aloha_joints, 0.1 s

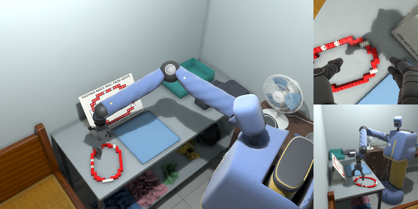R joints 110 -5 -125 72 -61 28 -127, 865 162 848, 2 -3 -100, 42 -91 4, 129, tips 0 -76 177, 15 76 178, -15 76 178. Torso joints 594. Base. Camera -61 921 2320, 41 -59 -69, -80 -60 3
[1.913, -0.092, -2.188, 1.254, -1.071, 0.482, -2.209, 0.85, 0.000, -0.076, 0.177, 0.015, 0.076, 0.178, -0.015, 0.076, 0.178, 0.594, 0.000, 0.000, 0.000]

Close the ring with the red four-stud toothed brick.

[1.902, -0.094, -2.140, 1.249, -1.115, 0.473, -2.050, 0.92, 0.000, -0.083, 0.177, 0.015, 0.080, 0.178, -0.015, 0.080, 0.178, 0.594, 0.000, 0.000, 0.000]
